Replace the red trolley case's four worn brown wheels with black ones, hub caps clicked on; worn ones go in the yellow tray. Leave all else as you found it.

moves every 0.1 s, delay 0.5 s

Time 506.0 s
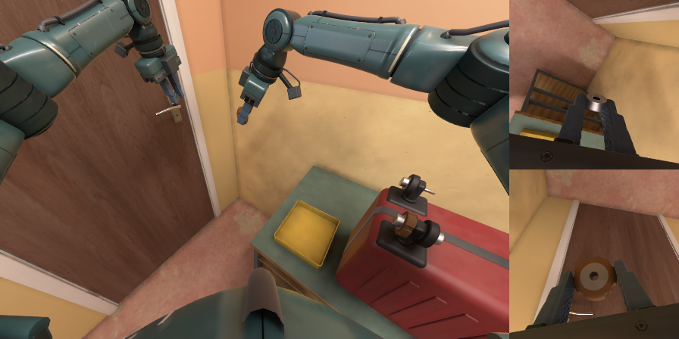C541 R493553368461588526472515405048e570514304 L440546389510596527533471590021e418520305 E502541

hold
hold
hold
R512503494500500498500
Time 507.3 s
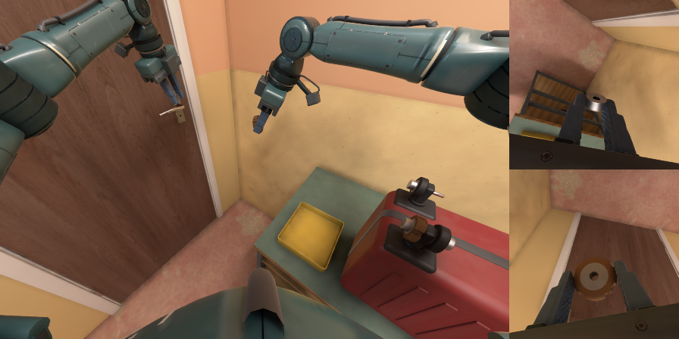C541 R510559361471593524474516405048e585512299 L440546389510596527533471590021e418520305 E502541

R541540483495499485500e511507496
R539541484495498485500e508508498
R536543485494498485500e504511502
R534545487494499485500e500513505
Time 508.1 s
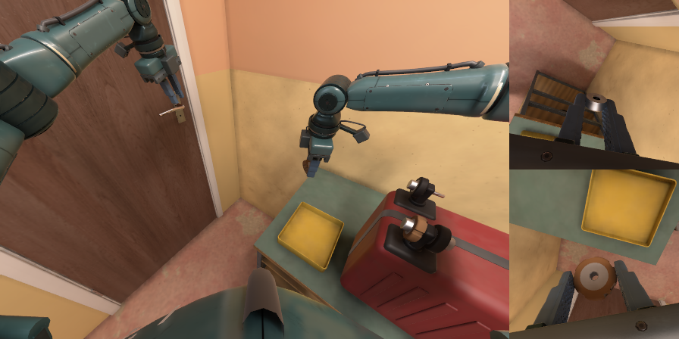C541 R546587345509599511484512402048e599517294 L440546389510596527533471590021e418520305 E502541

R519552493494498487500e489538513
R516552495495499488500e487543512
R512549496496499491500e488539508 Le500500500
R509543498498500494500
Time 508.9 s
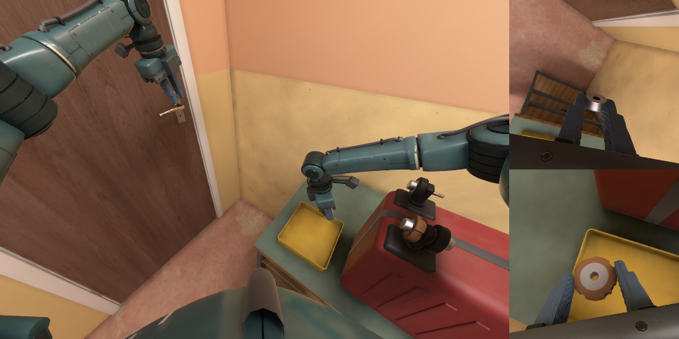C541 R567629337546589496490501401048e592542303 L440546389510596527533471590021e418520305 E502541

hold
hold
R500499500500500500514
hold
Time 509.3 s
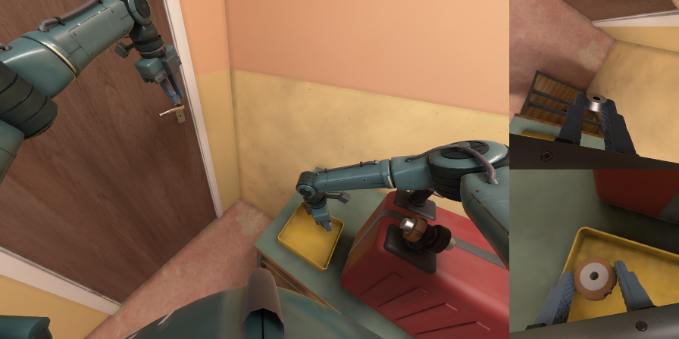C541 R569642337549587495490500401048e589549304 L440546389510596527533471590021e418520305 E502541

hold
hold
R499494501
R497484502
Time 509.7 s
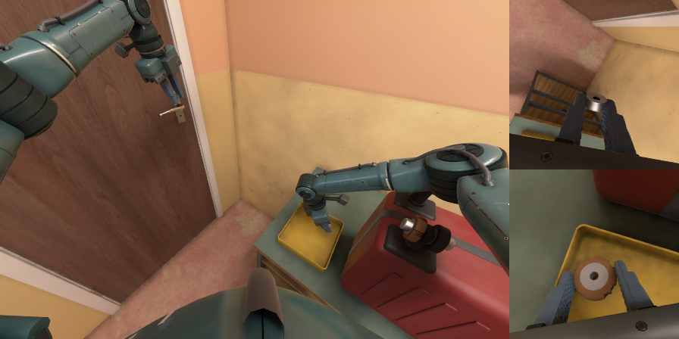C541 R569642337549587495490500401056e589549304 L440546389510596527533471590021e418520305 E502541

R493473505500499500500
R487464509500497501500
R481459513500495501500e493476503
R477457516500492501500e489475504
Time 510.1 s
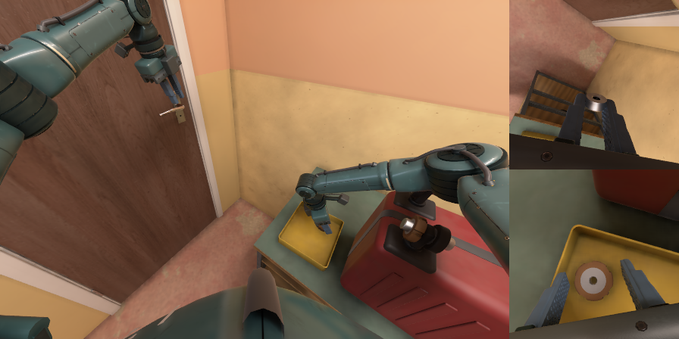C541 R568641337549587495490500401062e589548304 L440546389510596527533471590021e418520305 E502541

R475457518500489502500e489476503
R474457519500488502500e489478502
R474457521500487502500e487479502
R473458521500487501500e485481502
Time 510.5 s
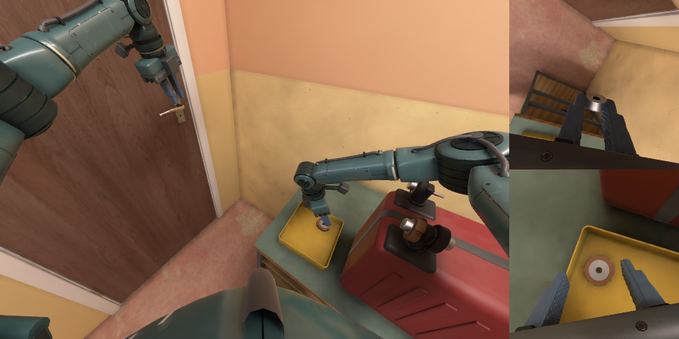C541 R563628340548587497494500400062e589541304 L440546389510596527533471590021e418520305 E502541

R474458522501487501500e483480502
R474458522501486501500
R475457523501486501500
R476458523501486500500
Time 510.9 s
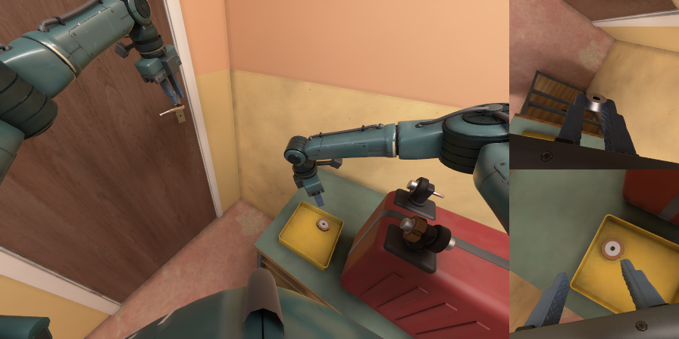C541 R553610348546589505511500401062e584531305 L440546389510596527533471590021e418520305 E502541

R478457523501486500500
R480455523501486500500
R484454522502487500500e484481496
R490453522502487500500e486481496
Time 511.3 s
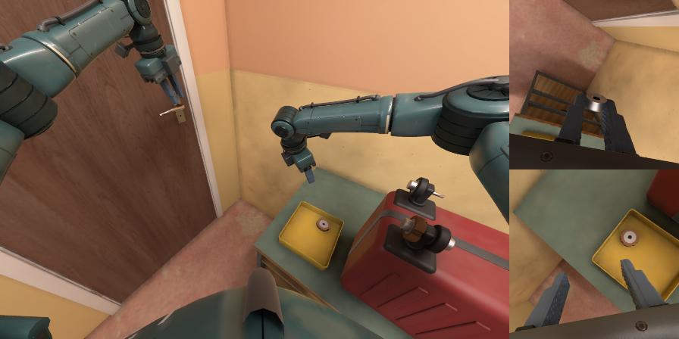C541 R542592358542589515530502405062e577523306 L440546389510596527533471590021e418520305 E502541

R498456519502489499500e493483494
R507463515501491499500e501487494
R510476509501494499500
R507489504501497500500
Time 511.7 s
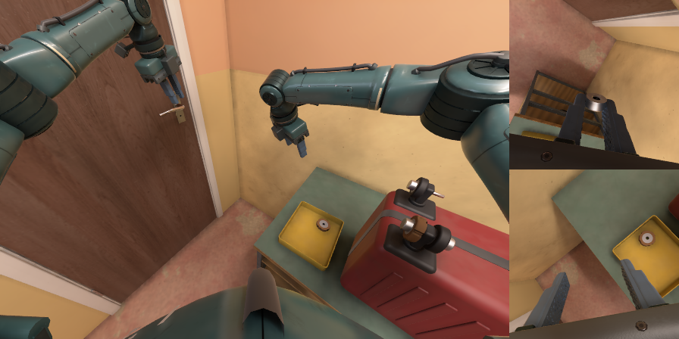C541 R534574367539589524548503412062e569517305 L440546389510596527533471590021e418520305 E502541

hold
R500500500
hold
B499498499
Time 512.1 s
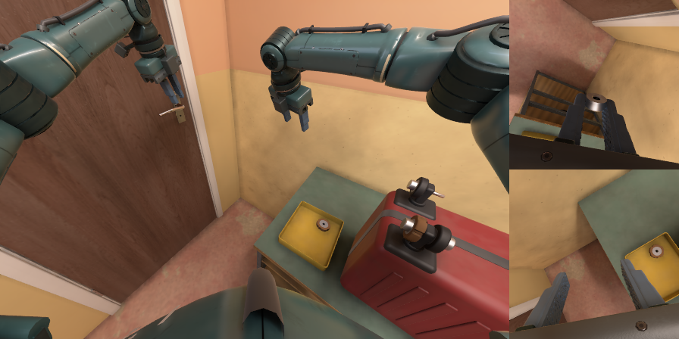C541 R535558374536588531560504420062e568511303 L440546389510596527533471590021e418520305 E502541

B495493496
B490485492
B485478487
B482472484
B479468482
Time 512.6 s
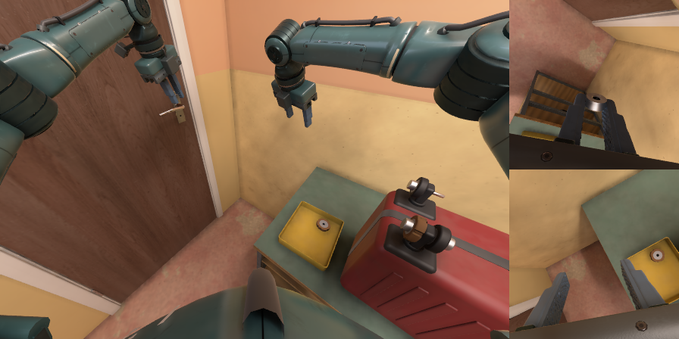C541 R535558374535588531560504420062e569511303 L440546389510596527533471590021e418520305 E502541

B478466481
B478467481
B480470482
B483474485
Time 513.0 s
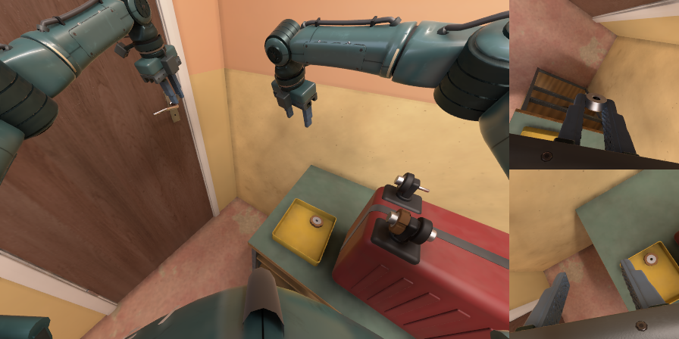C541 R535558374535588531560504420062e571511302 L440546389510596527533471590021e420520305 E502541

B487480488
B491487492
B496494496
B497495497
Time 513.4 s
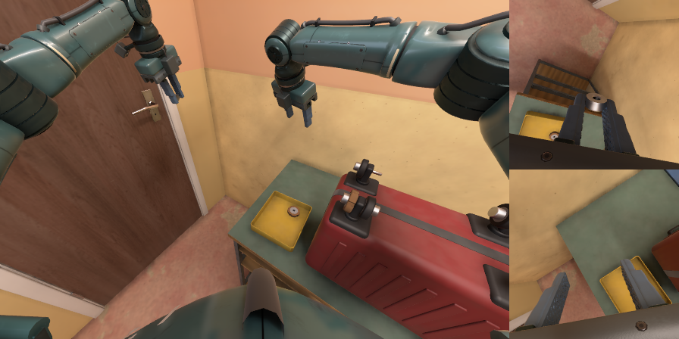C540 R535558374535588532560505420062e569511303 L440546389510596527533471590021e418520306 E502541

B496490495
B491482491
B487475487
B484470484
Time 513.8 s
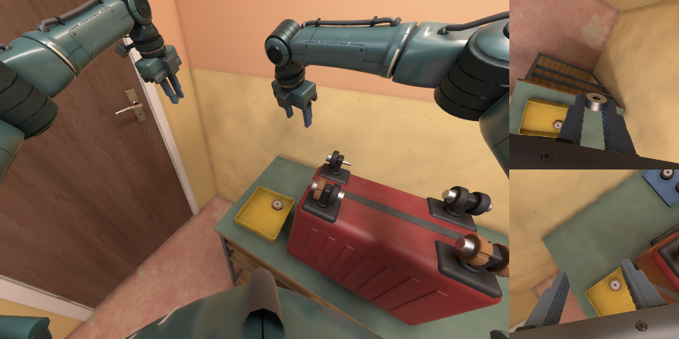C540 R535558374535588532560505420062e569511303 L440546389510596527533471590021e418520306 E502541

B483467483
B482466482
B482467482
B484469483
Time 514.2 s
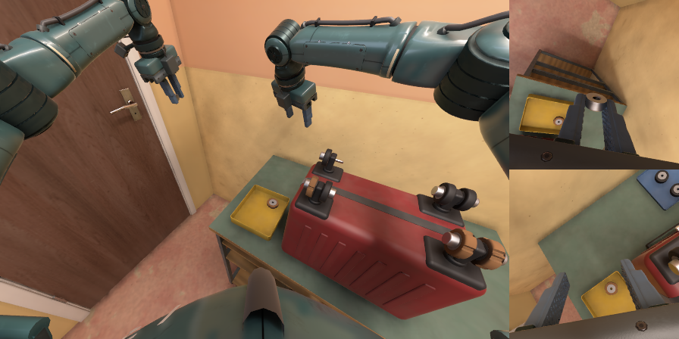C541 R535558373535588531560504420062e569511303 L440546389510596527533471590021e418520305 E502541

B486473486
B489478489
B493486492
B497493496
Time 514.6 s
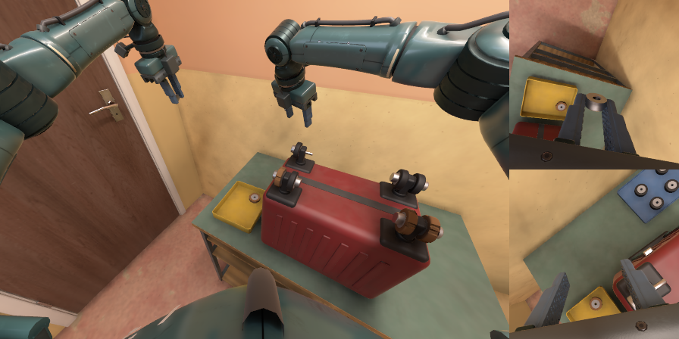C541 R535558374535588531560504420062e571511302 L440546389510596527533471590021e420520305 E502541

B498496498
B497492496
B494485492
B491477489
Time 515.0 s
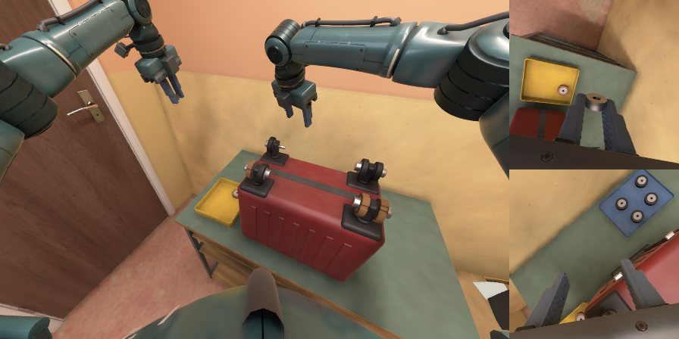C540 R535558374535588532560505420062e569511303 L440546389510596527533471590021e418520305 E502541

B489471486
B488467484
B487465483
B487465483
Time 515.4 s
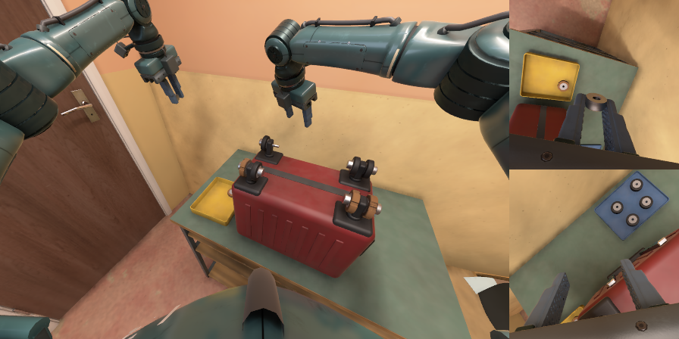C541 R536558373536588531560504420062e571511302 L440546389510596527533471590021e420520305 E502541

B487467484
B488471485
B490476488
B493481491
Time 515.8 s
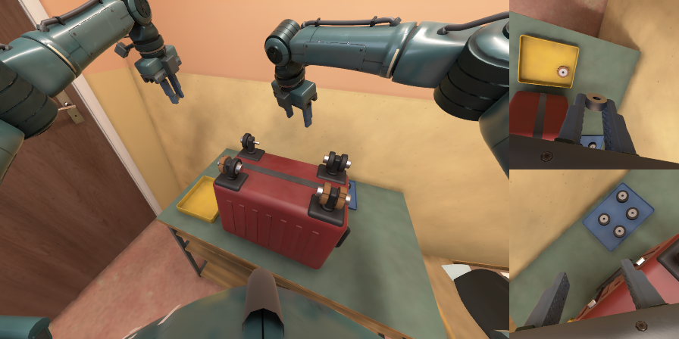C541 R535558374535588531560504420062e571511302 L440546389510596527533471590021e420520305 E502541

B496488494
hold
hold
hold
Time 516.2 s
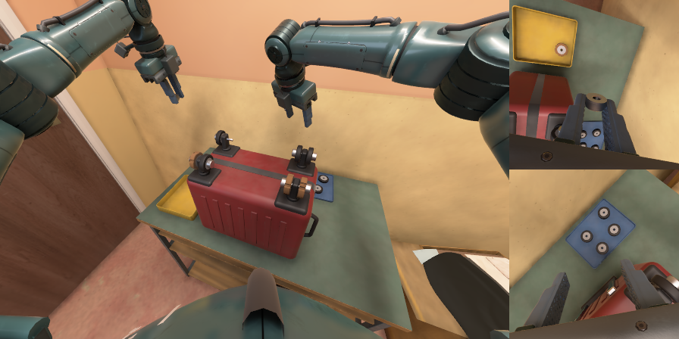C541 R535558374535588531560505420062e570511302 L440546389510596527533471590021e419520305 E502541

hold
hold
R511507504501497500500
R521516508501494499500
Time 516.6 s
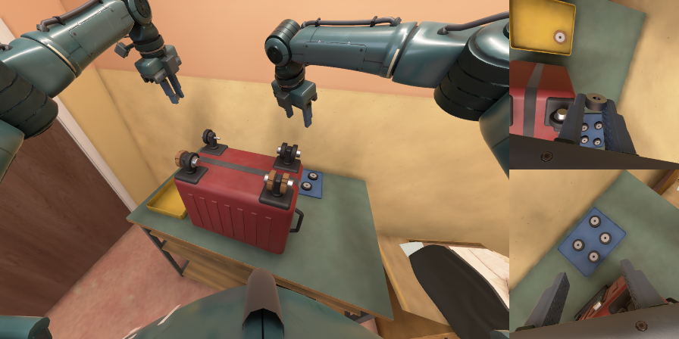C541 R535558374535588532560505420062e569511303 L440546389510596527533471590021e417520305 E502541

R531528512502490499500
R534537513503487499500
R533544513504485498500
R528548512505484497500e531519495
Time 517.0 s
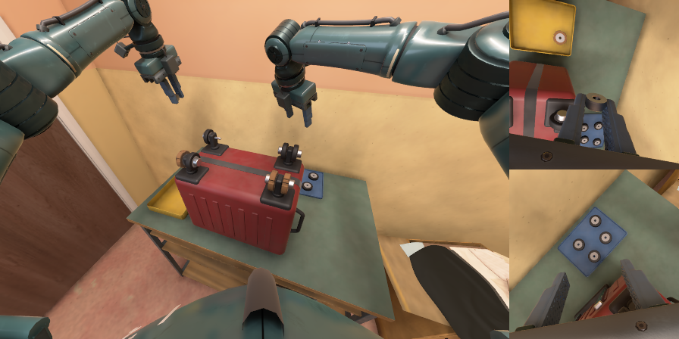C541 R536558374535588532560505420062e570511303 L440546389510596527533471590021e418520305 E502541

R523551511505483497500e526520495
R520552510505483497500e523524496
R517555509506483496500e519526497
R513555509506483495500
